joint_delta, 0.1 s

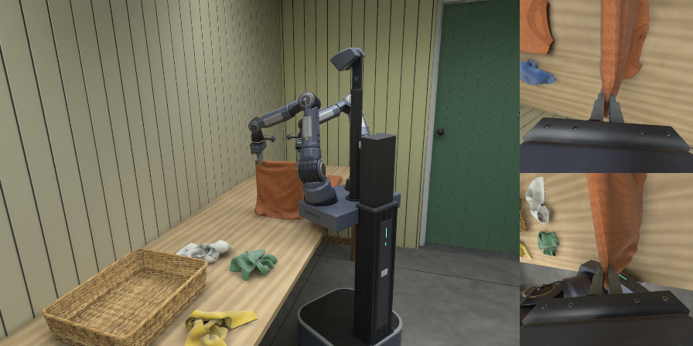R joints -3 38 59 110 -28 55 43, 274 100 1093, -16 38 -91, 51 -76 -41, 7. L joints -59 43 -88 101 -140 -68 -6, 458 225 1093, 14 -17 -98, -51 83 -22, 8. Torso joints 570. Base. Camera -1223 1347 1612, 80 -53 -28, -56 -82 -5

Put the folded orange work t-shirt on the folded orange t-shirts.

R503500501501501500498497 L500501500499500500501497 B501497500
